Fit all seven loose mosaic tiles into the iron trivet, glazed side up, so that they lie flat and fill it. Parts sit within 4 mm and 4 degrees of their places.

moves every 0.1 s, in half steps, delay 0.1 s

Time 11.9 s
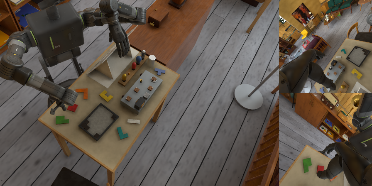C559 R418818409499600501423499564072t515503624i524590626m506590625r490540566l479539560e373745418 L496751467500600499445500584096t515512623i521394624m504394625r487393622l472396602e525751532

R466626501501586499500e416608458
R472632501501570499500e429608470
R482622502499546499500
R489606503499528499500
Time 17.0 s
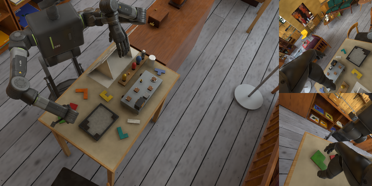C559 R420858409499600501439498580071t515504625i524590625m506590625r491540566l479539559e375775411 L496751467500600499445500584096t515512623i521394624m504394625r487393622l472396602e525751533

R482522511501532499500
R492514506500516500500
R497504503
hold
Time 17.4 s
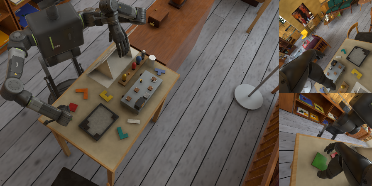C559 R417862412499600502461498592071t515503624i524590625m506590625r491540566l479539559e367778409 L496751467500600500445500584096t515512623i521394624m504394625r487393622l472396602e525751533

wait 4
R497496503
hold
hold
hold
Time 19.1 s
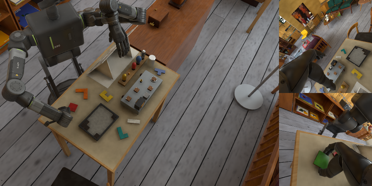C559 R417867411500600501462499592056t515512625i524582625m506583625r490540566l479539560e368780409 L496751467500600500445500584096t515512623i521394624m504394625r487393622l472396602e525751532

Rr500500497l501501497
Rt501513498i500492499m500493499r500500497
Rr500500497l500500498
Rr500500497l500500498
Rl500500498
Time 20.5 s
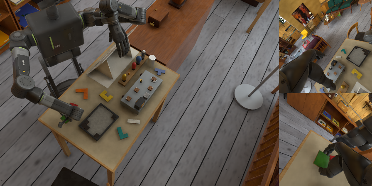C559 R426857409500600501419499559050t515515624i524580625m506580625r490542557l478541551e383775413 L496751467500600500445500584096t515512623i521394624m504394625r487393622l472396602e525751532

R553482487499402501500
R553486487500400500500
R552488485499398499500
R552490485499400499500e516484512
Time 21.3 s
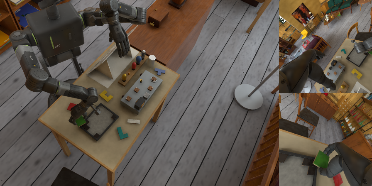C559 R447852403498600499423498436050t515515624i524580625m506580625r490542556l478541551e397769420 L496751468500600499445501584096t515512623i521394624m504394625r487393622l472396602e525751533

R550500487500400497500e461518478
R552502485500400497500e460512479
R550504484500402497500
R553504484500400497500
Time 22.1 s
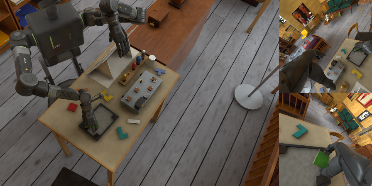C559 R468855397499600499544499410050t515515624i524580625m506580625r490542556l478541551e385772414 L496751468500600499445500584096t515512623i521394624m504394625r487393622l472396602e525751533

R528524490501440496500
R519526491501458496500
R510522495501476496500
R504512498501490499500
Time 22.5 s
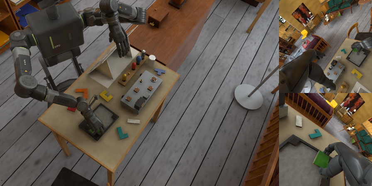C559 R474860395501600499578498437050t515515624i524580625m506580625r490542556l478541551e384776413 L496751467500600499445500584096t515512623i521394624m504394625r487393622l472396602e525751533

hold
hold
hold
R497498500499500501500
R499502499497500503500
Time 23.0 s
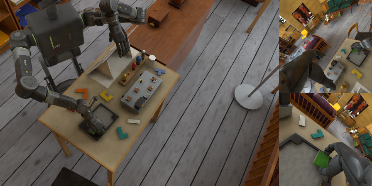C559 R475861394501600499580498441050t515515624i524580625m506580625r490542556l478541551e384777413 L496751468500600499445500584096t515512623i521394624m504394625r487393622l472396602e525751533

R501504499
R500508500
R499506499
R497504497
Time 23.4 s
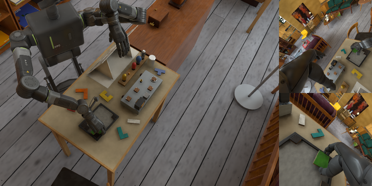C559 R475863394500600498580499441050t515515624i524580625m506580625r490542556l478541551e386778414 L496751467500600499445500584096t515512623i521394624m504394625r487393622l472396602e525751533

R497502497496500496500
R494502500494500492500
R493502502491500489500
R494502503492502488500t501510499i499495500m500495499r500501500e484512494
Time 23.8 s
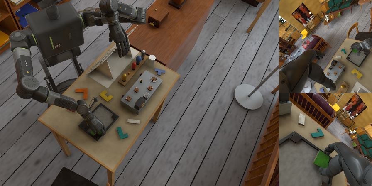C559 R475864394502600496580496441050t515515624i524580625m506580625r490542556l478541551e385779413 L496751468500600499445500584096t515512623i521394624m504394625r487393622l472396602e525751533

Rt500503500i500498500m500498500r500501500
R497500503498500496500t500499500i500501500m500501500r500499500
Rt500499500r500499500
Rt500499500i500502500m500502500
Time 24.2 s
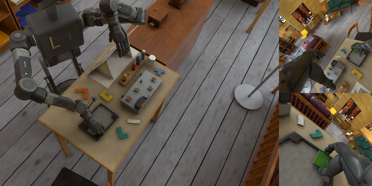C559 R475864394508599492580489440052t515513624i524580625m506581625r490543556l478541551e382780413 L496751467500600500445500584096t515512623i521394624m504394625r487393622l472396602e525751532

Rt500498500i500502500m500503500
Rt500496500i500503500m500504500
Rt500496500m500502500
Rt500496500
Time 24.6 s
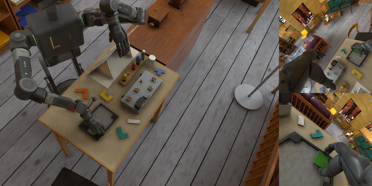C559 R475864394508599492580489441057t515511624i524583625m506584625r490542556l478541551e382780413 L496751467500600499445500584096t515512623i521394624m504394625r487393622l472396602e525751532

hold
hold
Li501500500r500508501l500501501
Li502500500m501500500r500538496l502520507
Lm502500500r502562471l505552498
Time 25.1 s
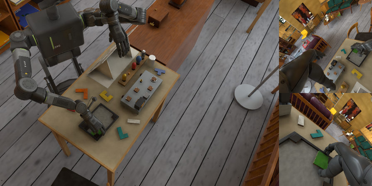C559 R475864394508599492580489441061t515509624i524584625m506585625r490542556l478541551e382780413 L496751467500600499445500584096t515512623i522395624m504394625r487400622l472397603e525751532

Li502500500r502551451l507561471
Lr503523453l505538452
Ll502511465
Ll500499484
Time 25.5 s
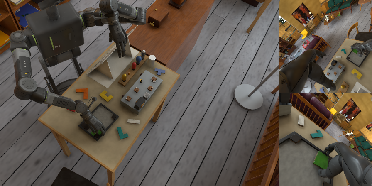C559 R475864394508599492580489441061t515509624i524584625m506585625r490542556l478541551e382780413 L496751467500600499445500584096t515512623i524395624m506394625r490460571l479462568e525751532

Rt501499499 Lr500500498
R494488500500500500500 L499510501t500495501i500509501m500506500r500500499l500500497e503502508
R489468498501500501500t501500500 L500530503500496500500t500489501i500514501m500511500e508506524
R468444490504500504500t500500501r500499502l501499502 L513558512499486499500t500489501i500512500m500512500e513508550
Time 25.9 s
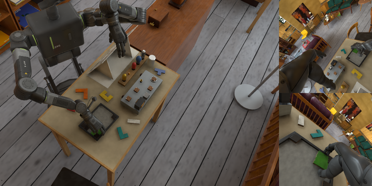C559 R475864394508599493580489441061t516508624i524584625m506585625r490542556l478541551e382780413 L496751467500600499445501584096t515511623i524398625m506395625r490460567l479461560e525751533

R438430481506500505500t499501501r500499506l501498505 L532584524499470499500t500494500i500504500m500505500e513504577
R407428474505500507500l500499504 L557594539499452499500t500495500i500502500m500505500e510498596
R384438469505500507500l500499502e392450487 L578596551500436500500t500496500i500503500m500502500r500500499e505502592
R371448466507500507500r500500502l500500502e375470491 L593586559500424500500t500490501i499506500m500505500r500500498l501499498e502506578
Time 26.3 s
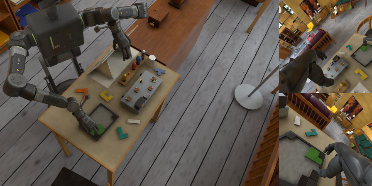C559 R462851390504600495580494440061t515509625i524584625m506585625r490541562l478540555e373769411 L504768472501600499428501569075t515499624i524409625m506407625r490460566l478461559e528752546

R365460463507500507500r500500502e371482498 L599578561500416500500t500498500i500501500m500501500r499500500l501500500e500508562
R365464460506500505500l500500502e366498507 L603570562500414497500t500501500i500498500m500501500r500500501l500500501e495500553
R365468463r500500502l500500502 L604566564500414497500e492492544
R363468463 L607566566501412499500i500498500e492490536
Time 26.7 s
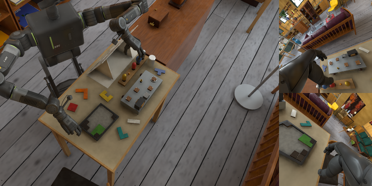C559 R437843383501600499580499440060t515509625i524584625m506585625r490541564l478539557e348765410 L524784484501600499402501521070t515495625i524411625m506410625r490460566l479461559e528753560

R368468466r500500502l500500502 L607566566501412499500e498502523
R381468469r500499501 L607570566501412499500e505520510
R400468473l501500501 L604574564501414499500e510530501
R426468480 L603582562501416499500e511534494
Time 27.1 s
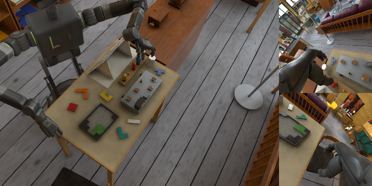C559 R413837377501600499580499440060t515509625i524584625m506585625r490540566l478539559e325765417 L544797496501600500407501464072t515496625i524410625m506410625r490460566l478461560e527754565

R453466486 L599586558501422499500e511532488
R476474494 L591594554501426499500e511532483
R490484496 L584600550501432499500e510532477
R497494500 L575610545500438497500e512540473
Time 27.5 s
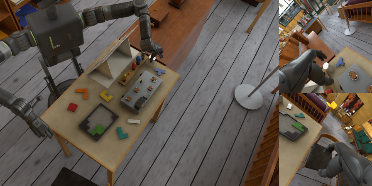C559 R404832375500600499580499440060t515509625i524584625m506585625r491540566l479539560e315766421 L563815507501600501437501422072t515496625i524410625m506410625r490460566l478461560e529761564

L567618540500446497500e511544467
L554622533499456499500e511544461
L542626525500466500500
L529620519500476500500
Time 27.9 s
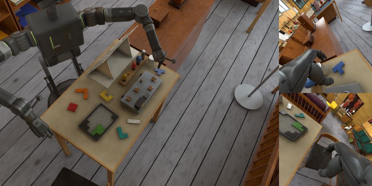C559 R404832375500600499580500440060t515509625i524584625m506585625r491540566l479539560e315766422 L576838514500600502467502406072t515496625i524410625m506410625r490460566l478461560e532768557

L516608512499486499500
L507584507499492499500
L503562503
L500540503
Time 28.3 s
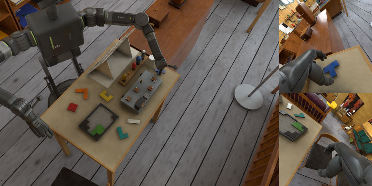C559 R404832375500600499580500440060t515509625i524584625m506585625r491540566l479539560e315766421 L579858516500600502477502403072t515496625i524410625m506410625r490460566l478461560e532777550

L499516501
hold
hold
hold
hold
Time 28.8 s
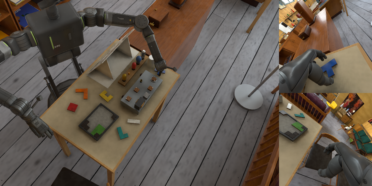C559 R404832375500600500580500440060t515509625i524584625m506585625r491540566l479539560e315766421 L579862516500600502477502403072t515496625i524410625m506410625r490460566l478461560e532780548

hold
L497494503
hold
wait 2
L500508500t500498500i500503500m500503500
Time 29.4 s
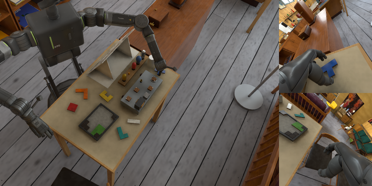C559 R404832375500600500580500440060t515509625i524584625m506585625r491540566l479539560e315766421 L579862517500600502477502403072t515496625i524410625m506410625r490460566l478461560e532780549

L500520500t500499500i500501500m500501500
L500526500t500494500i500503500m500503500r500500498l500500499e499506483
L499524501t500497500i500504500m500504500r499500500l501500500e501508484
L499516501t500492500i500510500m500510500e500510494
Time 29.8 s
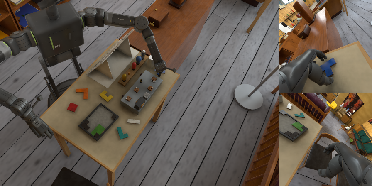C559 R404832375500600500580500440060t515509625i524584625m506585625r491540566l479539560e315766421 L579866517500600502477502403065t515493625i524413625m506412625r490460565l478461559e532781547

Lt500499500i500503500m501504500r500500501e500514503
Lt500495500i500502500m500502500r500500499l500500499
R499496501 Lt500489499i500503500m500503499r500500497l500500498
Lt500485499i500506500m500505499r500500497l501500497
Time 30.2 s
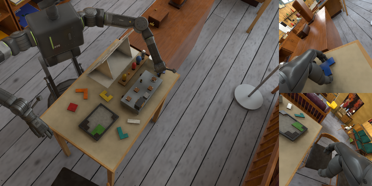C559 R404832375500600500580500440060t515509625i524584625m506585625r491540566l479539560e315766421 L579867516500600501477501403056t515489625i524418625m506418625r490460565l479461559e532783547

Lt501487499i500506500m500506499r500500497
Lt501487498i499507499m500507499r500500497l501499497
Lt501487498i499507499m500507499r500500497
Lr500500497l500500498
Lt501486498r500499497l500500498
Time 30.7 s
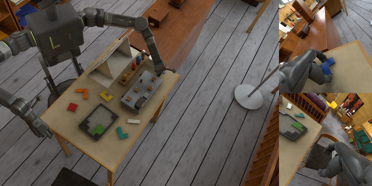C559 R404832374500600500580500440060t515509625i524584625m506585625r491540566l479539560e315766422 L579867516500600501477501403050t515486624i523421625m506421625r490460561l479460555e532783547

Ll500500498
L500486500
L501466496r500499498l500499498
L503436476501504499500
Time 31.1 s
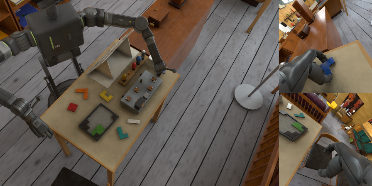C559 R404832374500600500580500440060t515509625i524584625m506585625r491540566l479539560e315766422 L579866516500600502477502403050t515486624i524421625m506421625r490459558l479460553e532783547

L508410450501510499500
L508400420500518500500r500499499l500499499
L509404396500522500500
L505416382500526500500
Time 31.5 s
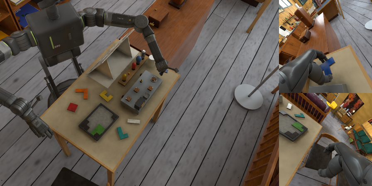C559 R404832375500600499580500440060t515509625i524584625m506585625r491540566l479539560e315766422 L581850506501600502469502405050t515486624i524421625m506421625r490458556l478459551e532777544

L501426373501530499500
L496436369500534500500
L488446366500536500500e463484390
L480452365500538500500
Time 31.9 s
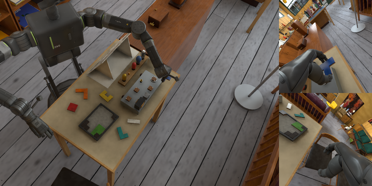C559 R404832374500600500580500440060t515509625i524584625m506585625r491540566l479539560e315766422 L581838484501600502453502412050t515486624i524421625m506421625r490458556l478458551e528774526

L473456364500540497500
L465462367499540499500
L455466366499542499500
L444472369500544500500
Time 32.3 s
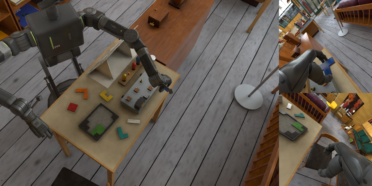C559 R404832374500600500580500440060t515509625i524584625m506585625r491540566l479539560e315766422 L576829455501600502430502429050t515486624i524421625m506421625r490458556l478458551e519772506

L434478374500548500500
L424482381499548499500
L416486387499550499500
L405494396499548499500e455488464
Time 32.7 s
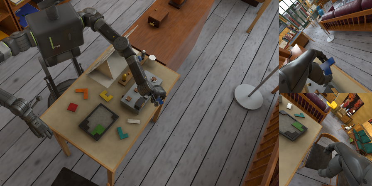C559 R404832374500600500580500440060t515509625i524584625m506585625r491540566l479539560e315766422 L562825430502600502411502454050t515486624i524421625m506421625r490458556l478458551e505774491

L396500404500550500500
L386504414500548500500
L381508426499548501500
L374512436499546501500
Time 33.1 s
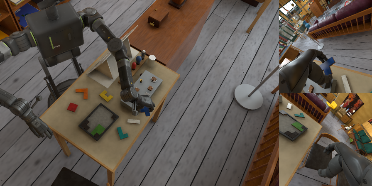C559 R404832374500600500580499440060t515509625i524584625m506585625r491540566l479539560e315766422 L542826411502600502401503485050t515486624i524421625m506421625r490458556l478458551e498771485

L372516447499546501500e487486491
L368524457499544501500e484486491
L364528467499542501500
L360536474499540501500
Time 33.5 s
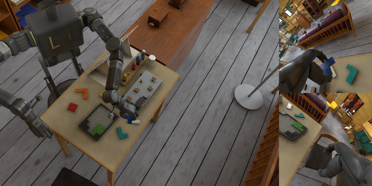C559 R404832374500600500580500440060t515509625i524584625m506585625r491540566l479539560e315766422 L516830401502600501401502516050t515486624i524421625m506421625r490458556l478458551e496769484

L363538483500538500500
L364546491500536500500
L365552498500534500500
L370562505500530503500e477552481
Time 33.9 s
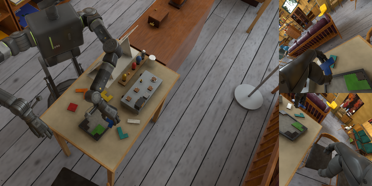C559 R404832374500600500580500440060t515509625i524584625m506585625r491540566l479539560e315766422 L490838398503600500408503540050t515486624i524421625m506421625r490458556l478458551e492770481

L379570511500528503500e482582487
L400576514499522501500e483600489
L423576513499516501500e481598497
L451568509500510500500e479584499
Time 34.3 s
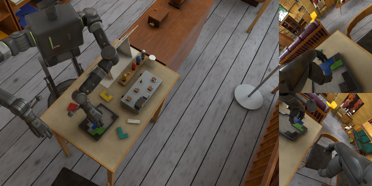C559 R404832374500600500580500440060t515509625i524584625m506585625r491540566l479539560e315765422 L468852399502600500416502555050t515486624i524421625m506421625r490458556l478458551e488783479

L475554507e482572505
L490536505e489548506
L495526509
R500498503 L500494503500500500500
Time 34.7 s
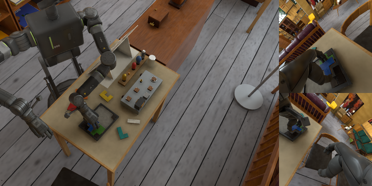C559 R404832374500600500580499440060t515509625i524584625m506585625r491540566l479539560e315765421 L463860399502600499418502557050t515486624i524421625m506421625r490458556l478458551e485796479

hold
hold
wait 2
L500498503500500500500
Le497490497
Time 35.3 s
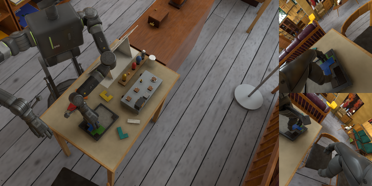C559 R404832374500600500580500440060t515509625i524584625m506585625r491540566l479539560e315765421 L464859399503600499418503557050t515486624i524421625m506421625r490458556l478458551e485795479

hold
Le495482493
hold
hold
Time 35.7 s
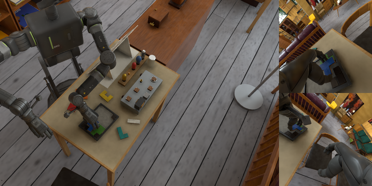C559 R404832374500600500580499440060t515509625i524584625m506585625r491540566l479539560e315765421 L463859399503600499418503557050t515486624i524421625m506421625r490458556l478458551e485793479

L503496503
hold
L500498503
Le493478493
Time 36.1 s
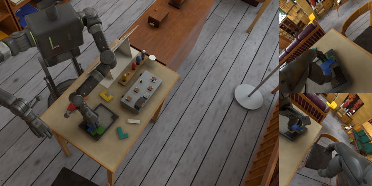C559 R404832374500600500580499440060t515509625i524584625m506585625r491540566l479539560e315766421 L463859399503600499418503557050t515486624i524421625m506421625r490458556l478458551e485792478

Le487456488
Le482438487
Le477442484
Le473442486
